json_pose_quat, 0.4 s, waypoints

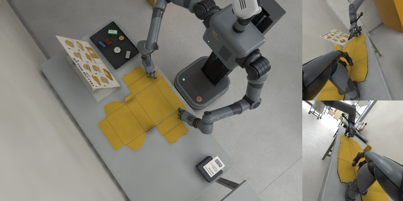R 477 -178 11, 9 24 -97, 35 90 26, 31, tips 16 13 109, 27 76 109, 6 44 75, -13 40 67. L 480 179 10, 12 -24 -96, -34 90 -27, 30, tips 16 -13 109, 27 -76 109, 6 -44 74, -13 -40 66. Base. Camera 792 248 1511, -13 -18 -97, -81 58 0
{"right": {"position": [0.477, -0.178, 0.011], "rotation": [0.024, 0.181, 0.975, 0.129], "gripper": 0.031, "thumb": [0.016, 0.013, 0.109], "index": [0.027, 0.076, 0.109], "middle": [0.006, 0.044, 0.075], "ring": [-0.013, 0.040, 0.067]}, "left": {"position": [0.480, 0.179, 0.010], "rotation": [0.036, -0.179, 0.975, -0.130], "gripper": 0.030, "thumb": [0.016, -0.013, 0.109], "index": [0.027, -0.076, 0.109], "middle": [0.006, -0.044, 0.074], "ring": [-0.013, -0.040, 0.066]}, "base": [0.000, 0.000, 0.000]}

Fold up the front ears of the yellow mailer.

{"right": {"position": [0.478, -0.172, 0.018], "rotation": [0.024, 0.181, 0.974, 0.136], "gripper": 0.017, "thumb": [0.019, 0.018, 0.107], "index": [0.026, 0.076, 0.109], "ring": [-0.013, 0.040, 0.066]}, "left": {"position": [0.480, 0.172, 0.018], "rotation": [0.035, -0.180, 0.974, -0.136], "gripper": 0.016, "thumb": [0.019, -0.017, 0.107], "index": [0.026, -0.076, 0.109], "middle": [0.006, -0.044, 0.075]}}
